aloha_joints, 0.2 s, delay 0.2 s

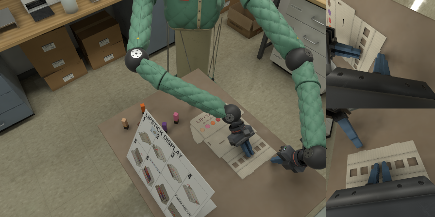R joints 78 2 -98 70 -130 40 44, 914 332 866, 52 49 -70, 69 -73 0, 10. L joints 64 36 -53 49 90 -104 -23, 940 436 871, -28 -45 -85, 45 72 -53, 0. Torso joints 698. Base. Camera 1461 97 1931, -58 -15 -80, -14 99 -8
[1.119, 0.637, -0.929, 0.853, 1.575, -1.817, -0.397, 0.00, 1.362, 0.028, -1.713, 1.229, -2.265, 0.697, 0.774, 0.09, 0.698, 0.000, 0.000, 0.000]

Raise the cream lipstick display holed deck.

[1.118, 0.638, -0.928, 0.860, 1.576, -1.818, -0.392, 0.00, 1.383, 0.029, -1.721, 1.240, -2.243, 0.699, 0.775, 0.00, 0.698, 0.000, 0.000, 0.000]
